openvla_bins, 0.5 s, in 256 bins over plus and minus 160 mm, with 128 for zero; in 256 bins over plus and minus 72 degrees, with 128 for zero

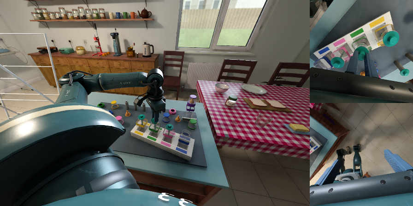R 453 65 4, 0 81 59, 69 43 -58, 110. L 1 74 522, 0 81 59, -41 -54 73, 17. Base. Head 46 36. Camera 531, 0 -81 -59

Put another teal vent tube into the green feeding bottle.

128 128 128 128 128 128 255 128 134 134 128 127 127 32 128 128 128 128 128
